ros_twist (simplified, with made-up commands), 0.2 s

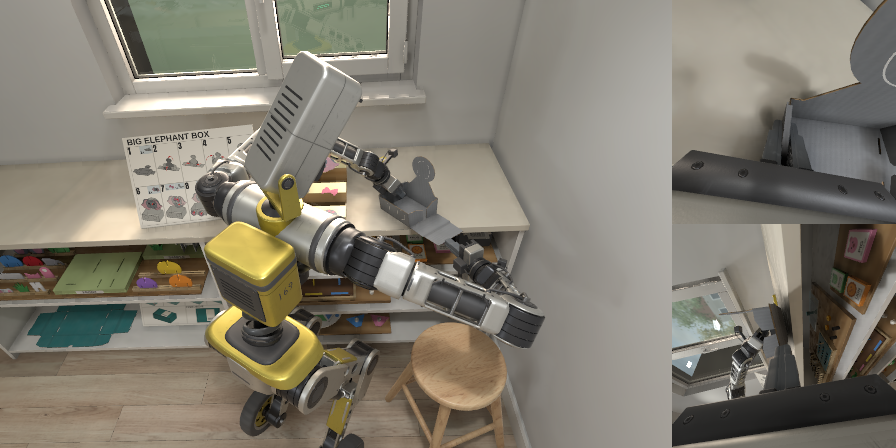R 450 -254 31, 52 85 -12, -4 -12 -99, 0. L 595 -11 25, 53 -30 -79, -42 -90 6, 8. Base. Camera -441 -516 923, 59 45 -67, 57 -82 -5

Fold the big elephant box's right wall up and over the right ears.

right_twist: {linear: {x: 0.002, y: -0.002, z: 0.001}, angular: {x: 0.00, y: 0.00, z: -0.07}}
right_gripper: {position: 0.000}
left_twist: {linear: {x: 0.000, y: 0.000, z: 0.000}, angular: {x: 0.00, y: 0.00, z: 0.00}}
left_gripper: {position: 0.000}
cmd_vel: {linear: {x: 0.000, y: 0.000}, angular: {z: 0.00}}
